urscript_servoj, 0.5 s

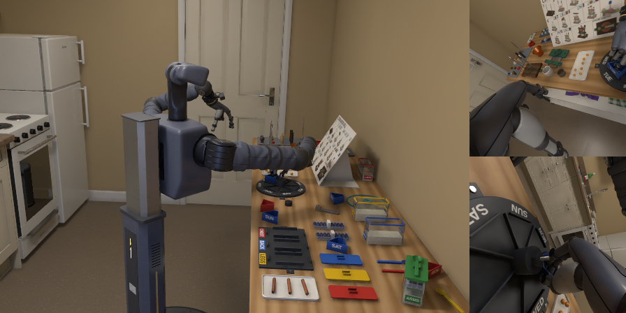R joints 80 20 -84 52 128 -85 -126, 598 -47 41, 20 39 -90, -84 55 5, 0, tips 15 41 124, 24 54 125, 6 54 125, -11 43 56, -22 42 51. L joints 99 56 -67 126 77 -99 66, 460 200 254, 0 0 -100, -100 0 0, 96, tips 15 12 123, 23 -106 124, 6 -106 125, -10 -40 66, -21 -39 60. Torso joints 651. Base. Camera -924 -1321 744, 66 69 -29, 72 -69 3
servoj([1.4042, 0.3447, -1.4731, 0.9153, 2.2345, -1.4751, -2.2064]) # right
rq_move(255) # right
set_thumb([0.015, 0.041, 0.124]) # right
set_index([0.024, 0.054, 0.125]) # right
set_middle([0.006, 0.054, 0.125]) # right
set_ring([-0.011, 0.043, 0.056]) # right
set_little([-0.022, 0.042, 0.051]) # right
servoj([1.7286, 0.9726, -1.1671, 2.1975, 1.3491, -1.7214, 1.1550]) # left
rq_move(0) # left
set_thumb([0.015, 0.012, 0.123]) # left
set_index([0.023, -0.106, 0.124]) # left
set_middle([0.006, -0.106, 0.125]) # left
set_ring([-0.010, -0.040, 0.066]) # left
set_little([-0.021, -0.039, 0.060]) # left
set_torso([0.651])
set_base([0.000, 0.000, 0.0000])

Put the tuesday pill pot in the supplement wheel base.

servoj([1.4043, 0.3449, -1.4723, 0.9103, 2.2336, -1.4784, -2.2095]) # right
rq_move(230) # right
set_thumb([0.015, 0.034, 0.124]) # right
set_index([0.024, 0.061, 0.125]) # right
set_middle([0.006, 0.061, 0.125]) # right
set_ring([-0.011, 0.042, 0.057]) # right
set_little([-0.021, 0.041, 0.052]) # right
set_base([0.000, 0.000, -0.0001])
